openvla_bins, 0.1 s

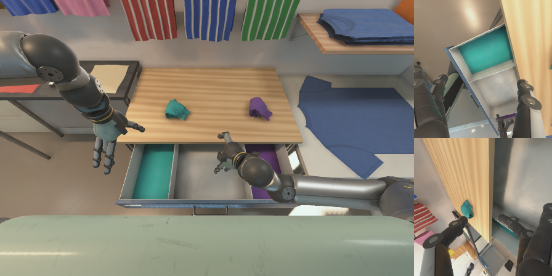R 54 32 619, -33 -24 91, 1 97 26, 56, tips 0 -38 145, 23 102 129, 0 36 146, -23 103 129. L -275 22 537, 0 55 84, 46 -74 49, 126, tips 0 76 145, 23 -103 129, 0 -74 147, -23 -103 129. Base. Head 0 57. Camera 1450, 0 -54 -84

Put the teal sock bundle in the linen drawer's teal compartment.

127 125 128 128 128 128 116 128 128 128 128 128 128 128 128 128 128 128 128 129 128 128 129 128 127 255 128 128 128 128 128 128 128 128 128 128 128 128 128 128 128 128 128
